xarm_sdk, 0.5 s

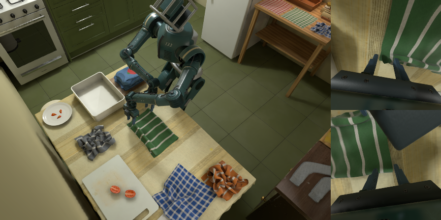R 357 179 801, 29 10 -95, 20 -98 -5, 44. L 512 204 798, 18 10 -98, -19 98 7, 44. Base. Camera 806 1071 2180, -32 -48 -82, -84 54 1
right.set_servo_cartesian([356.5, 178.9, 800.5, -177.1, -17.7, 10.6])
right.set_gripper_position(343)
left.set_servo_cartesian([511.8, 203.6, 797.8, 175.9, 11.2, -170.0])
left.set_gripper_position(336)
base.move(0.0, 0.0, 0.0)

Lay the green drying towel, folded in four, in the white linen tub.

right.set_servo_cartesian([356.5, 178.9, 774.8, -177.1, -17.7, 10.5])
left.set_servo_cartesian([512.9, 203.6, 772.7, 176.0, 11.3, -170.1])
base.move(0.0, 0.1, 0.0)
